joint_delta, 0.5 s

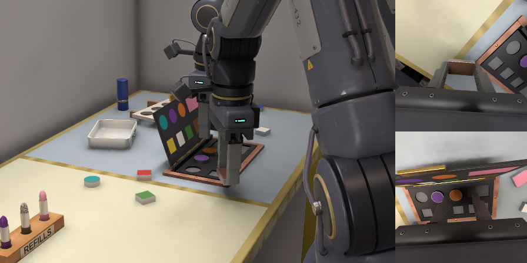R joints -17 33 -14 97 -15 53 8, 482 -186 856, 0 0 -100, 12 -99 0, 41. L joints -52 42 -15 104 -7 48 88, 365 -44 847, 0 1 -100, 68 -74 0, 48. Torso joints 420. Camera -68 796 1259, 48 -81 -34, -86 -51 2

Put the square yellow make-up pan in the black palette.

R643508488396524544355500 L509654572237494617382496
